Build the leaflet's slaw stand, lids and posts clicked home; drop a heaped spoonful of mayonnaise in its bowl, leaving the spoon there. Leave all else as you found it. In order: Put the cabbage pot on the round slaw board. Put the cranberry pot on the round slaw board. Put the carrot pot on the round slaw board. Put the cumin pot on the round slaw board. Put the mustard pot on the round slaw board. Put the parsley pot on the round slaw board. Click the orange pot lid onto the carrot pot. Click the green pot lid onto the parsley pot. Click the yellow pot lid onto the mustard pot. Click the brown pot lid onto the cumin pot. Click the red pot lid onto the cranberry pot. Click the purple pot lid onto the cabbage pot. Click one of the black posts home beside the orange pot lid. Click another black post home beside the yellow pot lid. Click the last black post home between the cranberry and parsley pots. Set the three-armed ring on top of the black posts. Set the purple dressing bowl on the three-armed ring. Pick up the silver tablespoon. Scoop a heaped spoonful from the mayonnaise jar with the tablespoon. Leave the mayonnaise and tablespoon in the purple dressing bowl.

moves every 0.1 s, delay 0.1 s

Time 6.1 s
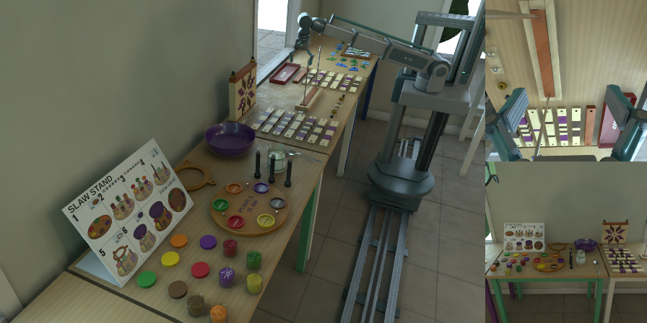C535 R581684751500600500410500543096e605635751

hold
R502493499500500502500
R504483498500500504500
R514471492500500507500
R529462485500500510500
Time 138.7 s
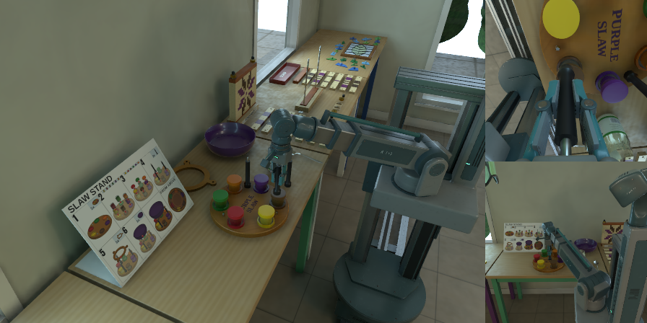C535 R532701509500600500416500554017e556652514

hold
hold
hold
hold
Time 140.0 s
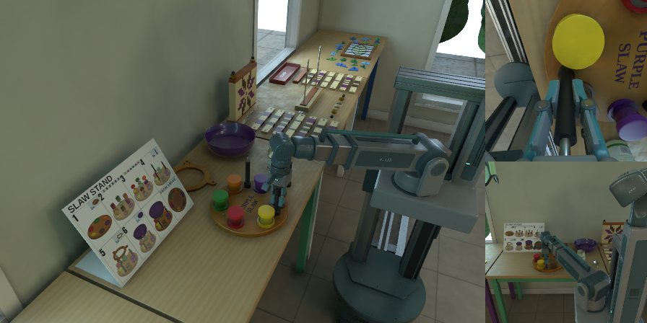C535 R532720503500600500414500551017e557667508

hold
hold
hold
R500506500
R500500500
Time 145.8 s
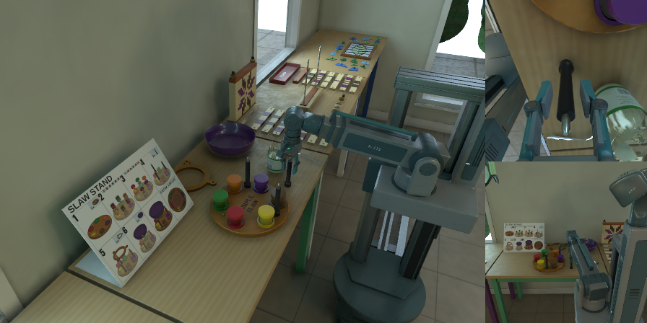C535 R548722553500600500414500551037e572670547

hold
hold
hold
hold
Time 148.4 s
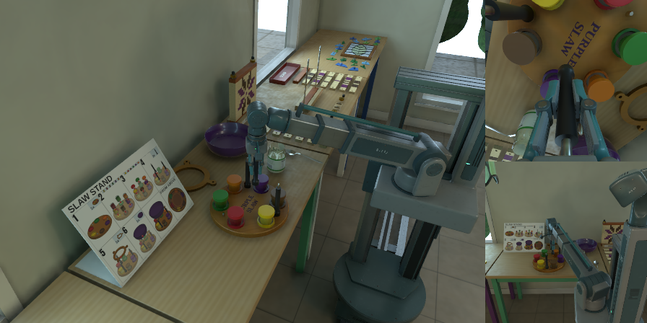C535 R510701522500600501401500488017e537651525

R441499452499476501500
R443501454499476501500
R451505460500479501500
R462507469500484500500
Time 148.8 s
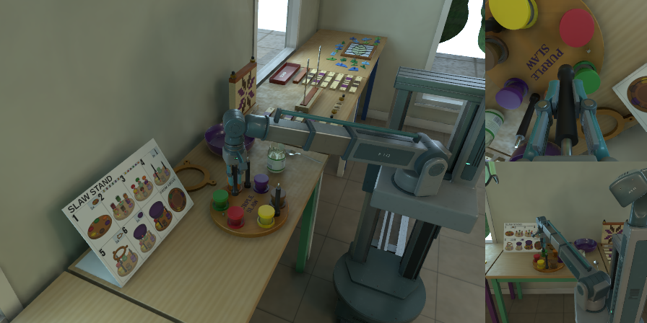C535 R492701507500600500408500462017e518650512

R477506480500490500500
hold
R496502497
hold
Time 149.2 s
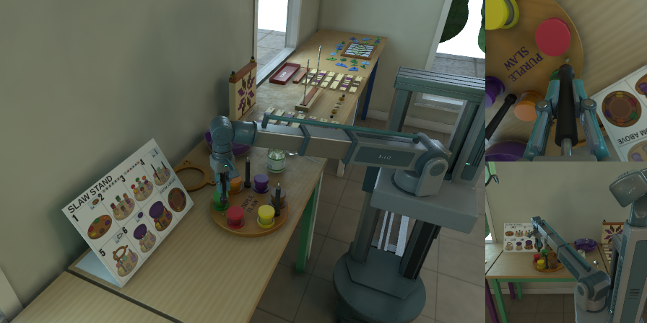C535 R484702501500600500413500451017e508651504

hold
R500500500
R500505500
R499515500
R499528500
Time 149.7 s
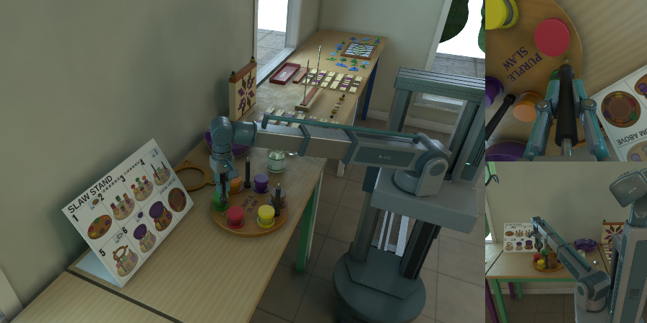C535 R484703501500600500413500451017e508652505

R499538500
R500541500
R500537500
R500531500
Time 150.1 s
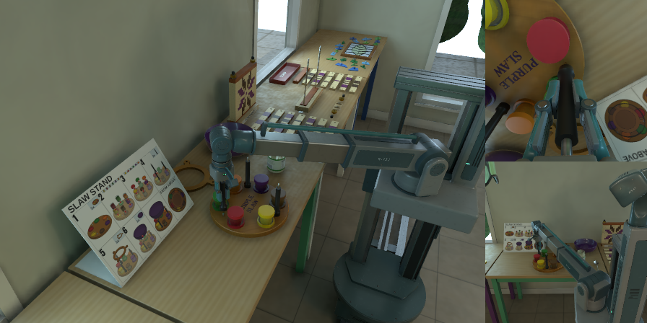C535 R484715501500600500413500451017e508663505

R500525500
R500519500
hold
hold
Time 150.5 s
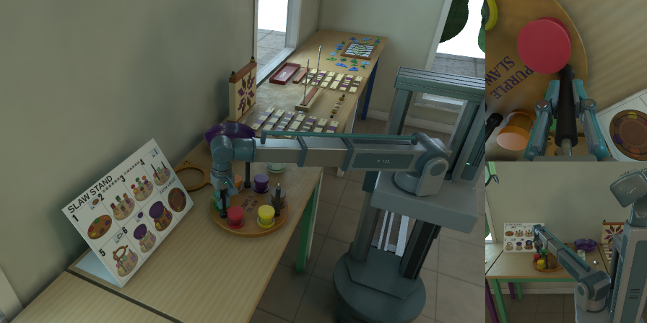C535 R484720501499600500413499451017e508667505

hold
R500506499
R500500499
R500499499
hold
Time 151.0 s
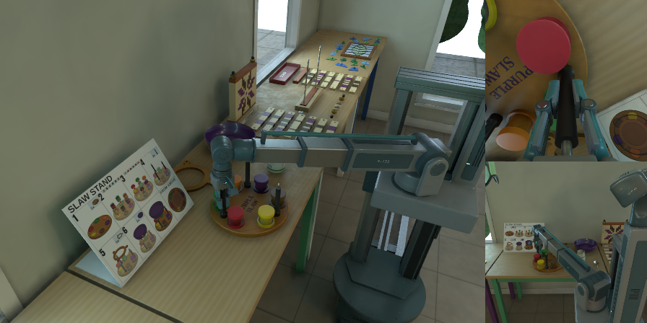C535 R484720501500600500413500451017e508667505

hold
hold
R500499500500500500517
hold
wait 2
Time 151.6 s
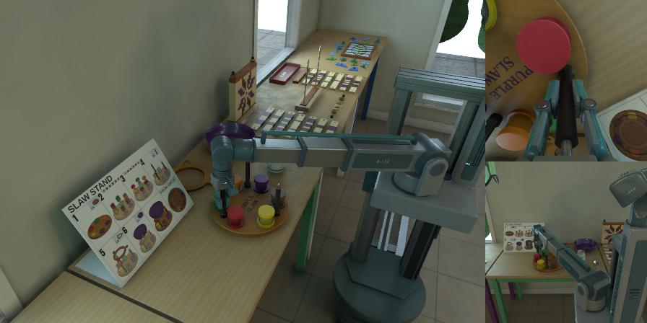C535 R484720501499600500413499451020e509666505

R500500500
hold
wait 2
R500490500
R500478500
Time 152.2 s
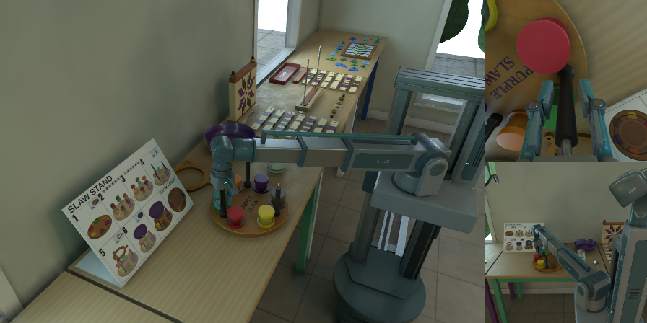C535 R484720501500600500413500451034e508666504

R500460500
R500445500
R500435501500499500500
R499433504500498500500
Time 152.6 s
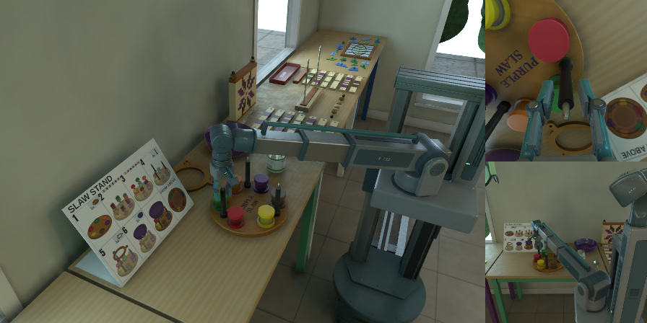C535 R484704501499600500413499451034e508653504

R494445518500497500500
R489463534500496499500
R484488550500496499500
R481508559500495499504
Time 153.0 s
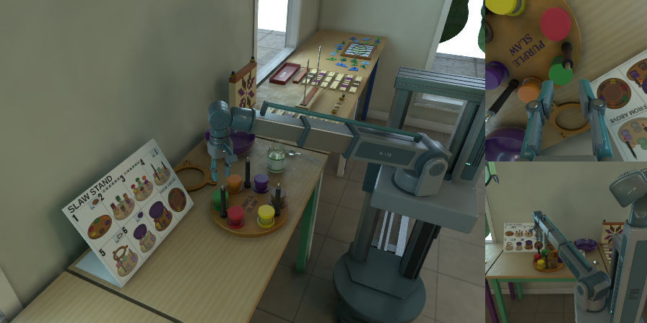C535 R481690509500600500415500448034e505640512

R480521562500495500500
R479526563500495500507
R479527563500496500500
R479527564500496500503
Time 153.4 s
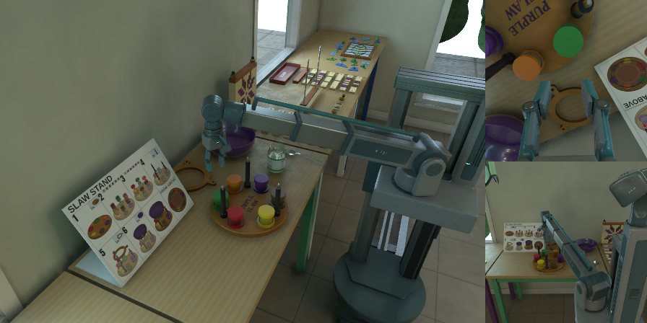C535 R475696527500600500417500444041e500644525

R479527564500496500500
R479527564501495501500
R479528564501495500500
R479527564501495500500
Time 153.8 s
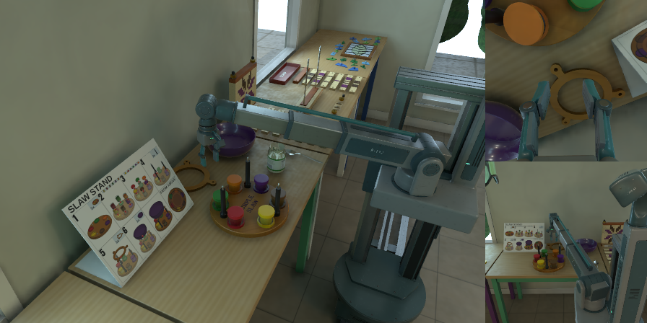C535 R467706550500600500420500439044e492654547

R479527563500496500500
R480526561500496500500
R483523553500496501500
R486519543
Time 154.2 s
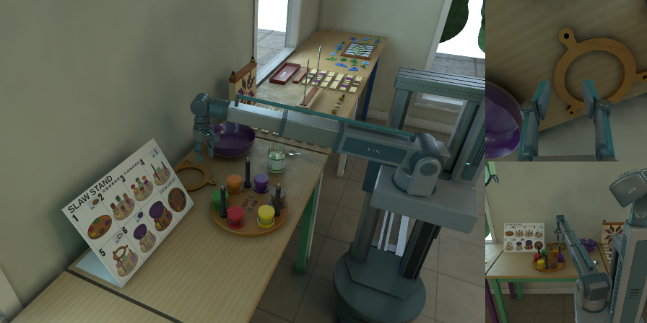C535 R461715569500600499423500436044e485661565

R492511527
R496506514501499500500
hold
hold
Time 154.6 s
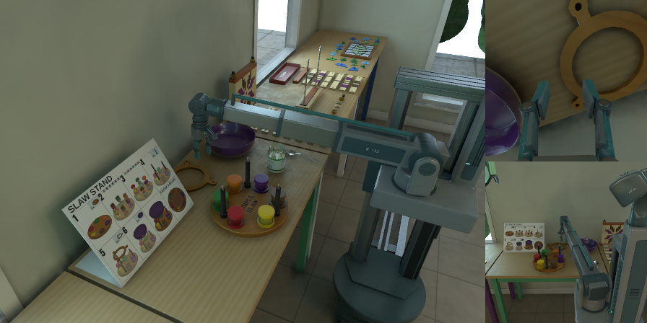C535 R459717576500600500425500434044e483664570

R500500500
hold
R500504500
R500513500
R500527500
R500543500
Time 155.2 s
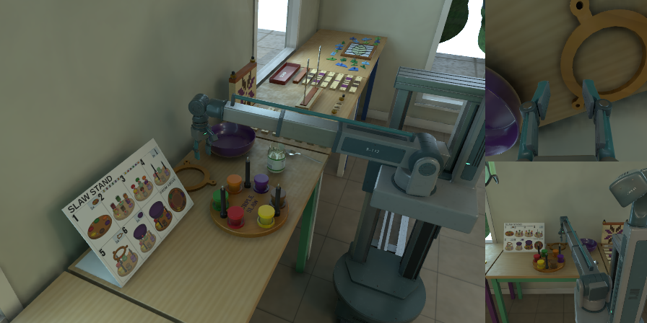C535 R459719576500600500425500434044e483665570

R500549500
R500546500
R500533500
R500519500
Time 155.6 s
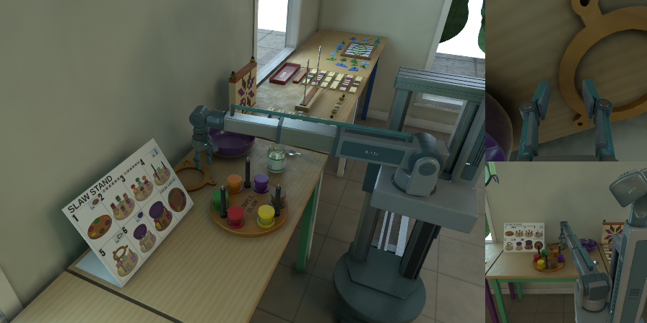C535 R459734576500600500425500434044e483679570

hold
R500503500
hold
hold
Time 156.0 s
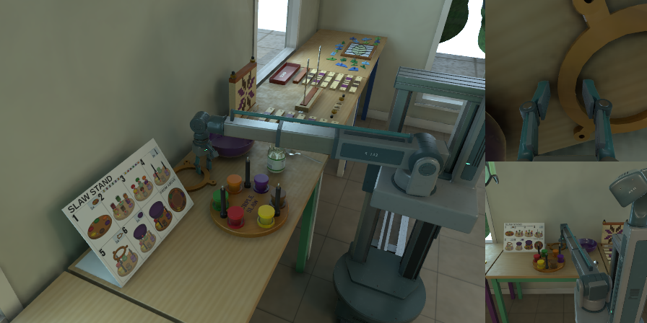C535 R459737576500600500425500434044e483681570

R500500500500500500466
hold
hold
hold
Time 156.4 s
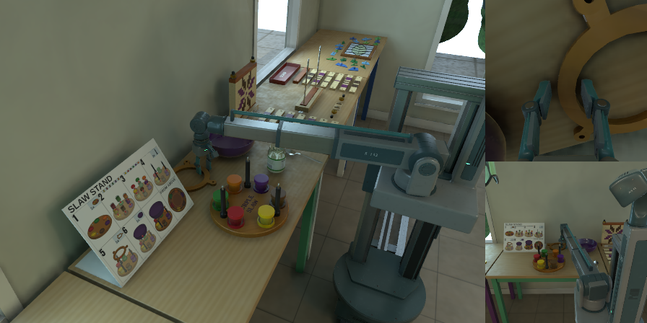C535 R459737576500600500425500434030e483681570

hold
hold
hold
hold
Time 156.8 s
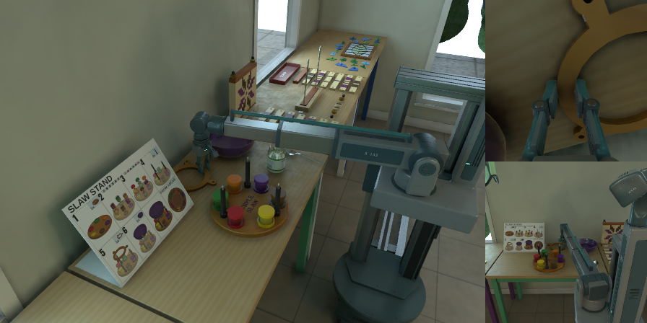C535 R459737576500600500425500434022e483681570

R500490500
R500478500500501500500
R501459499
R504444498500502500500
R509435495499502500500
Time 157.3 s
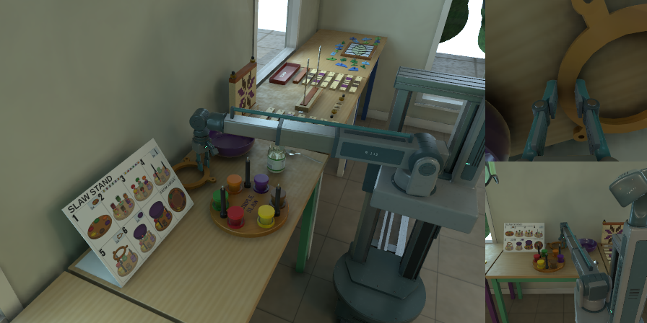C535 R459730576500600500424500435022e483672570

R516432492499503500500
R526436488
R536442483500503500500
R546453478
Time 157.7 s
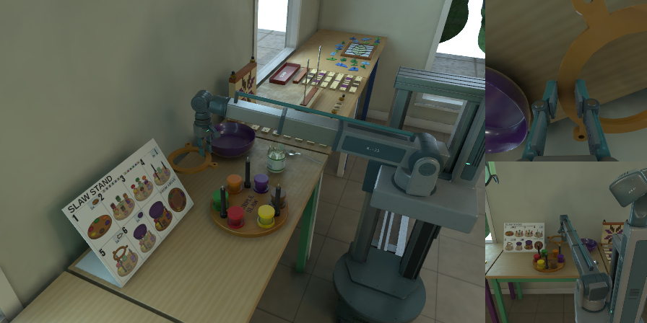C535 R464709573500600500422500437022e490654567

R554463474500502500500
R558473471500502500500
R560479468500503500500
R560482464500503500500
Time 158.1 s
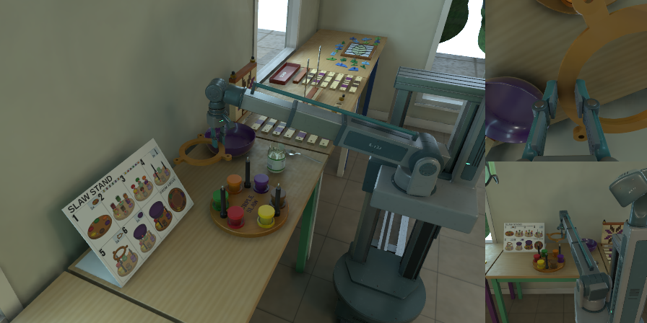C535 R481697565500600500421500439022e507645559

R559483460500503500500
R556483456
R554484454499502500500
R551484451499502500500
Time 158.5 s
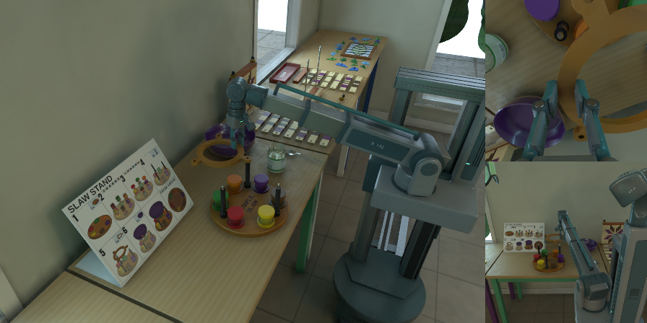C535 R498692554500600501419500441022e522642550

R549486449499503500500
R547491447
R544500449499503499500
R535511459
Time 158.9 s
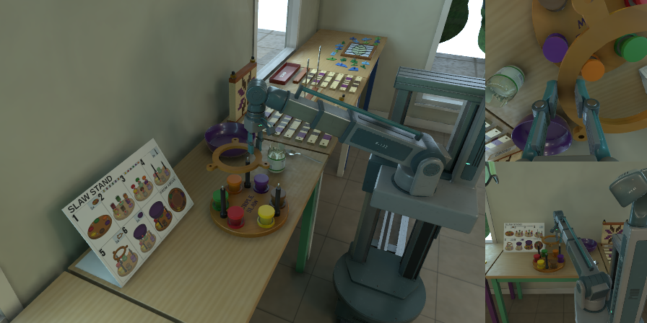C535 R514687538499600500418500443022e538639536

R524519473
R513517486500501500500
hold
R502504498
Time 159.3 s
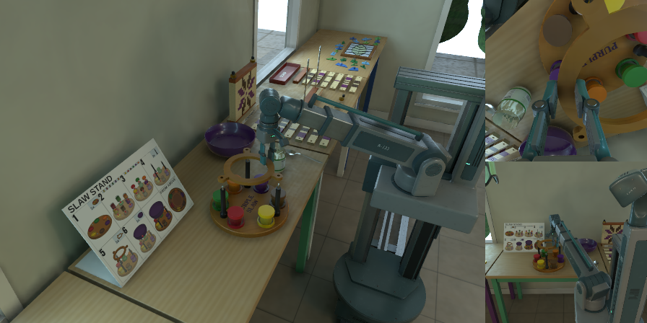C535 R523692527500600500417500445022e547643527

hold
hold
hold
R500508500
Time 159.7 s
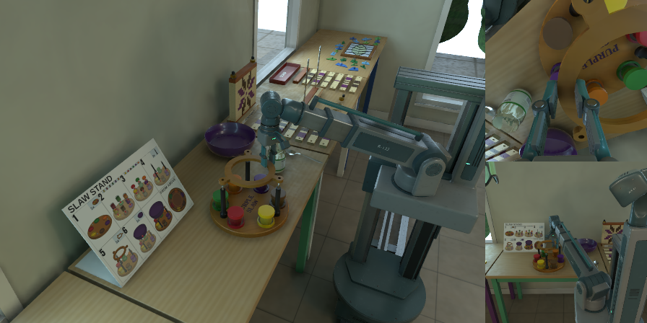C535 R524693527500600500416500445022e547644527

R500517500
R500523500499501500500
R500523500
R500516500
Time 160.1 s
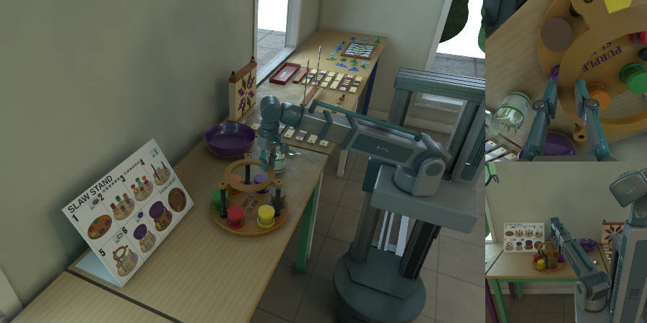C535 R524698527500600500416500446022e547648527

R500509500500500501500
hold
hold
hold
R500501500501500500518
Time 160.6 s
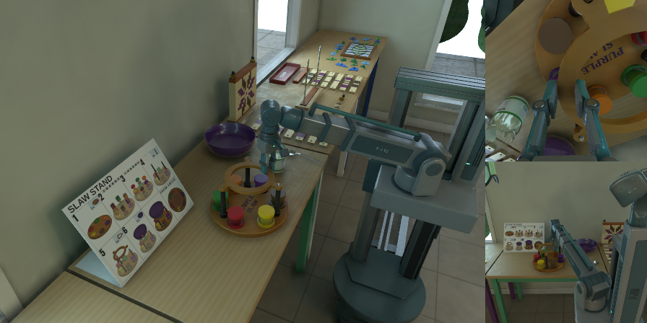C535 R524701527500600499416499446022e548651527

hold
hold
hold
hold
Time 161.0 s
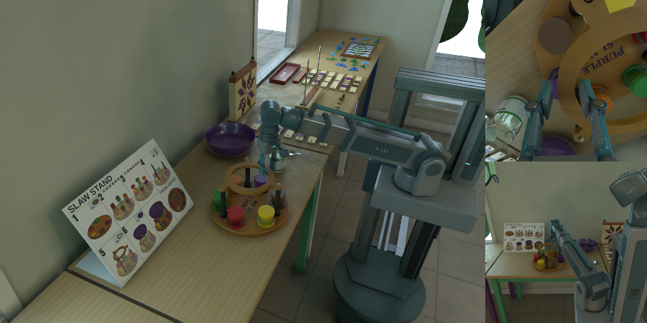C535 R524701527500600500416500446040e548651527

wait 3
R500490501499501500500
R500480505499504500500
R497474521499510501500
R494477540499516502500
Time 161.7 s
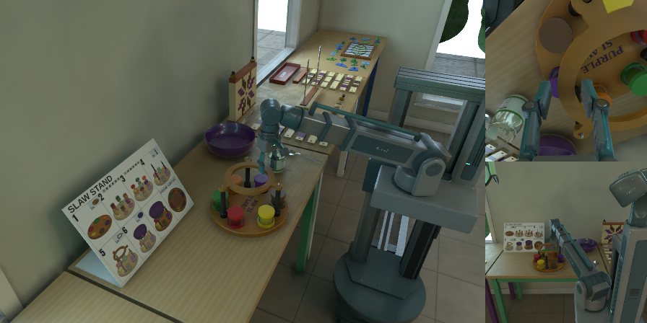C535 R524697527500600500415499448040e548647529

R491488557499521503500
R490499566499523504500
R490509570499524504500
R490515571499525504503
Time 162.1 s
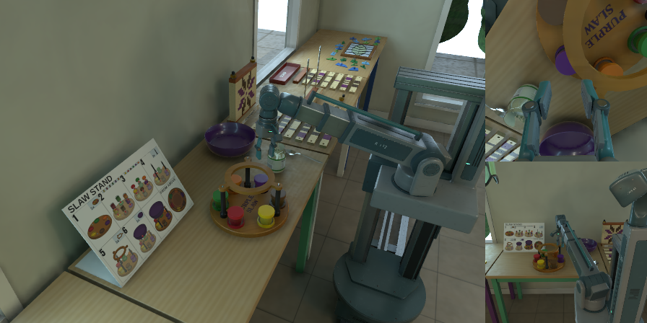C535 R521694545496600498405496468040e546645545

R490518571500525504500
R490520570500525504504
R490520570501524504500
R489520570501524504500
